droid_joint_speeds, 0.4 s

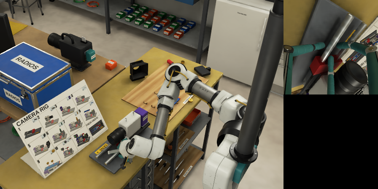R joints 92 20 -122 126 41 -93 124, 548 -33 48, 62 -23 -75, 76 -5 64, 31, tips 0 -23 199, 19 11 199, -19 11 199. Torso joints 402. Base. Camera -165 778 1300, 44 -63 -64, -81 -58 1

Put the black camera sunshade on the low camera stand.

[0.07, -0.03, 0.07, 0.13, 0.11, -0.11, 0.06, 0.82, 0.000, 0.000, 0.000, 0.000, 0.000, 0.000, 0.000, 0.000, 0.000, 0.000, 0.000, 0.000, 0.000]
